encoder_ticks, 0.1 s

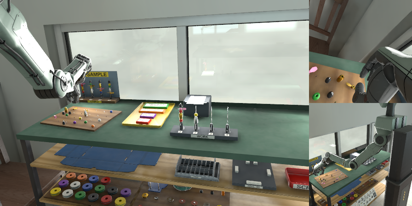R joints -16 35 64 30 -72 -50, 702 301 47, 2 4 -100, 44 90 4, 5, tips 22 39 129, 24 74 131, 8 53 89, -14 49 80. Torso joints 672. Base. Camera -364 -591 466, 88 35 -32, 35 -94 -6
1861,2445,2776,2385,1226,1480,5,22,39,129,24,74,131,8,53,89,-14,49,80,672,0,0,2048

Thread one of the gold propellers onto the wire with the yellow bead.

1862,2443,2777,2387,1232,1477,6,22,38,129,23,73,131,8,53,89,-14,49,79,672,0,0,2048
